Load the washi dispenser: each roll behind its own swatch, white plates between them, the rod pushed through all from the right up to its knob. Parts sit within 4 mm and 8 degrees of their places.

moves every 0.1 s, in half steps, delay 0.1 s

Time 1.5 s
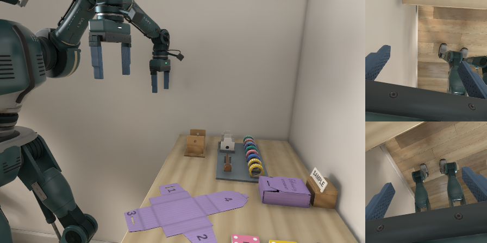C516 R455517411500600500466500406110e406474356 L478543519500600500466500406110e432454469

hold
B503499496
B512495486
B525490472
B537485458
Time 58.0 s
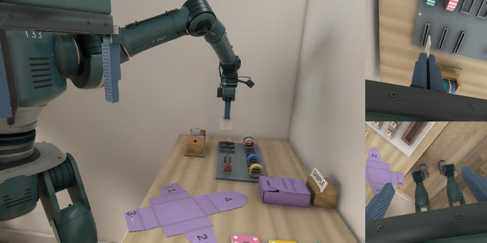C516 R464517320500600500428500431110e395474293 L545565496500600501483501401002e509476438

L405502474e477452477
L412502486e477458495
L424502497
L444502500
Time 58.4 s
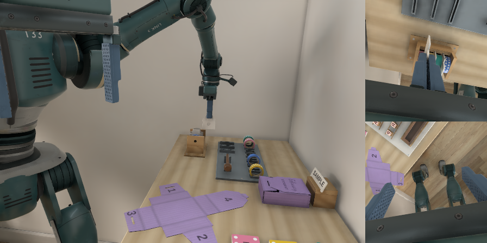C516 R464517320500600500428500431110e395474293 L524564490500600502483501401002e503464432

L465502503
L481502501
hold
L498500501
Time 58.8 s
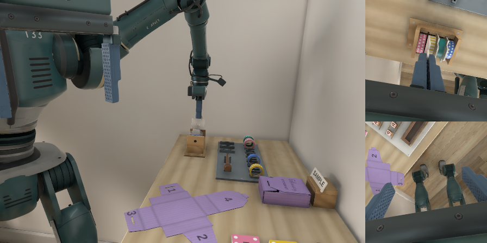C516 R464517320500600500428500431110e395474293 L517565490500600502483501401002e502462433

hold
hold
L500504500499500498500
L500510500499500496500
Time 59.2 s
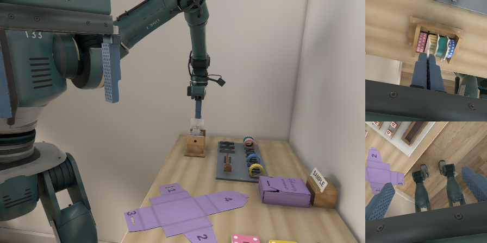C516 R464517320500600500428500431110e395474293 L517565490499600502483501401002e502462433

L497518500499500491500
L496524501496500488500
L494528502496500488500
L494526502498500487500
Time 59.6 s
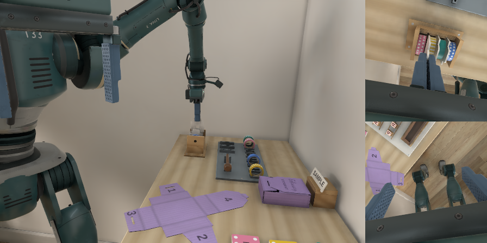C516 R464517320500600500428500431110e395474293 L516568490505600500483501401002e501461438

L497520500499500491500
L497512500498500494500
L500508500
L498504501
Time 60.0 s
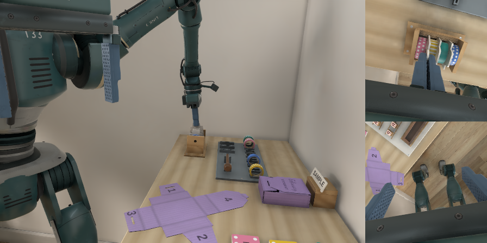C516 R464517320500600500428500431110e395474293 L515572491513599499483501401002e499460444

L497502500501500502500
L497500500501500504500
L503502500503500510500
L506504501504500517500
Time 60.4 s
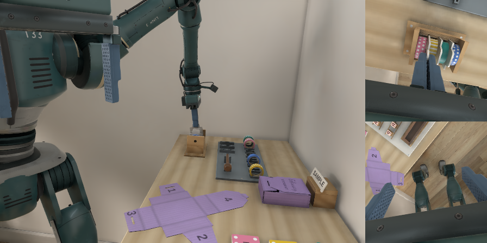C516 R464517320500600500428500431110e395474293 L515573491512599499483501401002e500461444

L507508500504500517500
L504512499502500513500
L503514500
L502514499
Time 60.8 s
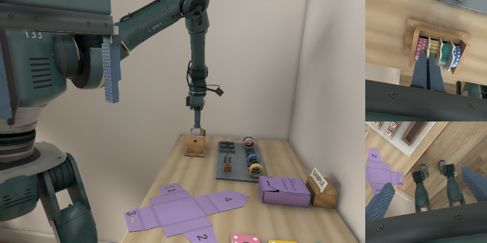C516 R464517320500600500428500431110e395474293 L516575491500600501483501401002e505466438

L500508500
hold
hold
L500500500501500502511
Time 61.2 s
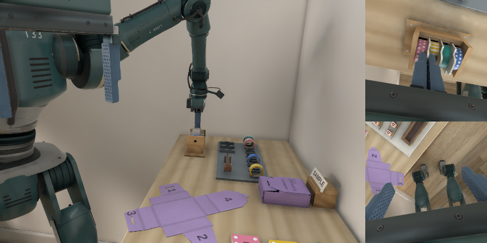C516 R464517320500600500428500431110e395474293 L516577491500600501483501401002e505468439

hold
hold
hold
hold
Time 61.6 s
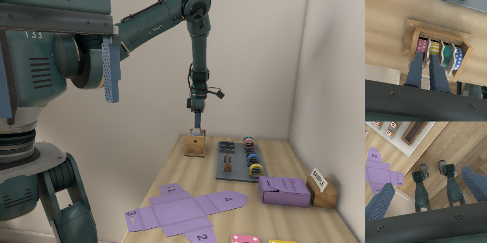C516 R464517320500600500428500431110e395474293 L516577491499600501483501401013e505468439

L500494500
L500484500
L505474487502492496500e488478484
L511470467504478492500
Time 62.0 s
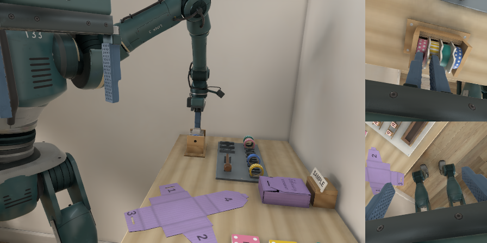C516 R464517320500600500428500431110e395474293 L517574490499600502484502401013e504466437

L520476442508462487500
L527490420513446484531
L528500409514440482500
L527502407513438481500
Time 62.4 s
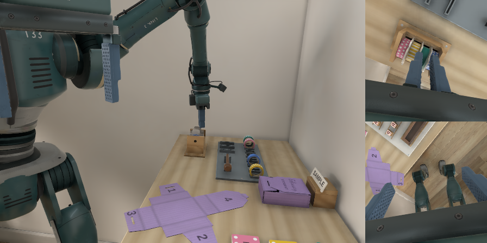C516 R464517320500600500428500431110e395474293 L521571479507599509510508401018e502462424

L528504409513436481500e470516382
L527508410513436481500
L525514414512440479500
L524520417513442481500e448582368
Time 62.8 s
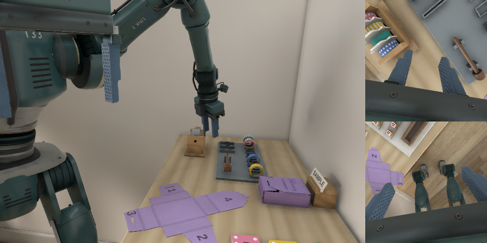C516 R464517320500600500428500431110e395474293 L528572456514595526560513421044e493470390

L525524421512444482500e442598380
L524528419512446482500
L522530421511446480500
L520530427510448483500
